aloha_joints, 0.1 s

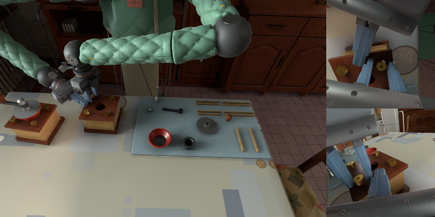R joints 99 100 -144 140 78 17 -25, 464 -330 111, 73 66 -19, 67 -74 0, 0. L joints 91 -4 -102 111 86 -78 164, 437 -297 116, 0 0 -100, -76 65 0, 30. Torso joints 643. Base. Camera 1078 -175 716, -63 19 -75, 26 97 3
[1.584, -0.076, -1.786, 1.929, 1.501, -1.359, 2.871, 0.28, 1.724, 1.748, -2.509, 2.440, 1.361, 0.290, -0.428, 0.00, 0.643, 0.000, 0.000, 0.000]

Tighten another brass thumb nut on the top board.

[1.585, -0.077, -1.786, 1.929, 1.503, -1.361, 2.868, 0.28, 1.730, 1.749, -2.515, 2.435, 1.398, 0.257, -0.460, 0.00, 0.642, 0.000, 0.000, 0.000]
